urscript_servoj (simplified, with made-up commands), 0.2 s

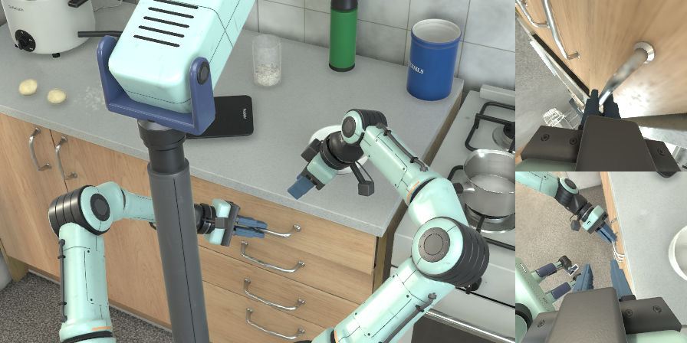R joints 100 25 120 102 -21 63 -44, 333 -206 1026, 30 48 -83, 85 -53 0, 32. L joints -7 48 8 89 64 37 -12, 438 -121 805, 14 -88 -46, 52 -33 79, 12. Torso joints 237. Camera -738 -90 1987, 76 -2 -65, -6 -100 -4
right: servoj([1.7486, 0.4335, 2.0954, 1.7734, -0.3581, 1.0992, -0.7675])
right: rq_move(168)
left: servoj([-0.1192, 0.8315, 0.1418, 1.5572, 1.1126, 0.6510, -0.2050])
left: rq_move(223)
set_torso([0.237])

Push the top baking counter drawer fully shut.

right: servoj([1.7466, 0.4332, 2.0922, 1.7724, -0.3576, 1.0994, -0.7685])
left: servoj([-0.1596, 0.8861, 0.1171, 1.4487, 1.0815, 0.6576, -0.1315])
left: rq_move(254)
